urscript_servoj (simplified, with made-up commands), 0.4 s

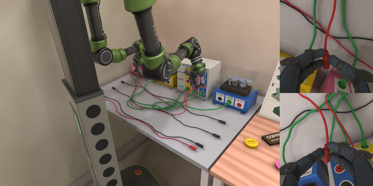R joints -25 9 86 -34 -107 -69, 497 -87 135, 6 9 -99, 3 100 9, 5, tips 0 -12 144, 12 10 146, -12 11 146. L joints 14 -8 99 -33 -97 -76, 390 344 92, 9 -8 -99, -49 86 -12, 5, tips 0 12 144, 12 -10 146, -12 -11 146. Torso joints 829. Base. Camera -267 -834 701, 41 77 -49, 86 -51 -10
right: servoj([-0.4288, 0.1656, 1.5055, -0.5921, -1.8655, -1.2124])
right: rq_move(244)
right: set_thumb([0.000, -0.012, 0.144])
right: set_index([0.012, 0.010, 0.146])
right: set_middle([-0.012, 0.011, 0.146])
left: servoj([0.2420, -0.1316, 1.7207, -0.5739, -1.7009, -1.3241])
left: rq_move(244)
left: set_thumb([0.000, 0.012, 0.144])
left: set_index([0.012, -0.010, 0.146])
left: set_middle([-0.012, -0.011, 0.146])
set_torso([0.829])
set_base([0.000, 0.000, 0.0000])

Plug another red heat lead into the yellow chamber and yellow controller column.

right: servoj([-0.6222, 0.2682, 1.3334, -0.5921, -1.7233, -1.2666])
right: rq_move(255)
right: set_thumb([0.000, 0.007, 0.135])
right: set_index([0.012, -0.004, 0.139])
right: set_middle([-0.012, -0.004, 0.140])
left: servoj([0.0220, -0.0704, 1.6026, -0.5599, -1.5771, -1.3701])
left: rq_move(255)
left: set_thumb([0.000, -0.007, 0.135])
left: set_index([0.012, 0.004, 0.139])
left: set_middle([-0.012, 0.005, 0.139])
set_base([0.000, 0.000, -0.0002])
